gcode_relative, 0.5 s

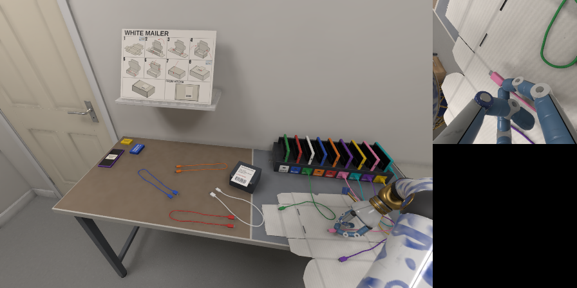R 486 -213 42, -12 54 -83, 20 -81 -56, 11, tips 0 27 101, 6 1 143, -8 2 143. Base. Camera 26 165 722, 79 13 -60, 17 -99 0

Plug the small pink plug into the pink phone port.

G91 G1 X0.1 Y-0.5 Z8.1 A0.0 B0.0 C0.0 S0.0
